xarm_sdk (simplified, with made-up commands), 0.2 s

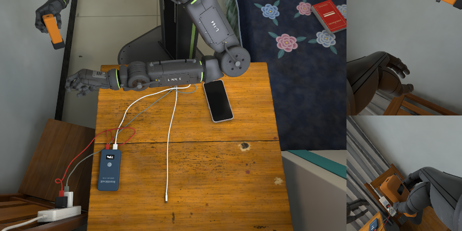R 414 -18 826, 17 98 -6, 97 -16 20, 29, tips 13 17 104, 19 59 105, 6 59 105, -8 36 47, -19 35 43. L 459 239 827, 86 -7 -50, -35 63 -69, 21, tips 12 -23 105, 20 -56 105, 5 -56 105, -8 -34 56, -18 -33 51. Base. Camera 405 690 1551, -19 -28 -94, -82 57 0
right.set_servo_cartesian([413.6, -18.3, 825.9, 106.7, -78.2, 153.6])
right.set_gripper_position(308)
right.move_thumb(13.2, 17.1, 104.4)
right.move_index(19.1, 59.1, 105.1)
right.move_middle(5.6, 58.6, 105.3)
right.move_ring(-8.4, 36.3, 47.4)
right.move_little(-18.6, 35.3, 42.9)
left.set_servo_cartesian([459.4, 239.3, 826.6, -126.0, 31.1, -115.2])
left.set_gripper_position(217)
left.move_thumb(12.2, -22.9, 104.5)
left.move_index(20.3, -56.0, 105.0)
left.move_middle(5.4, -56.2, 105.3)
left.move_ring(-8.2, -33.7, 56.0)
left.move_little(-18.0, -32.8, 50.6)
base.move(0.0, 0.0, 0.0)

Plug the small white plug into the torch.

right.set_servo_cartesian([413.7, -17.6, 826.0, 106.8, -78.2, 153.5])
right.set_gripper_position(150)
right.move_thumb(14.2, 28.3, 102.4)
right.move_index(19.1, 55.1, 104.1)
right.move_middle(5.5, 52.6, 103.2)
right.move_ring(-8.4, 36.4, 47.3)
right.move_little(-18.5, 35.3, 42.7)
left.set_servo_cartesian([459.5, 239.9, 826.3, -126.0, 31.0, -115.3])
left.move_thumb(12.3, -22.7, 104.6)
left.move_index(20.3, -56.1, 105.0)
left.move_middle(5.3, -55.7, 105.6)
left.move_ring(-8.2, -33.8, 56.1)
left.move_little(-17.9, -32.8, 50.7)
base.move(0.0, -0.9, -2.2)
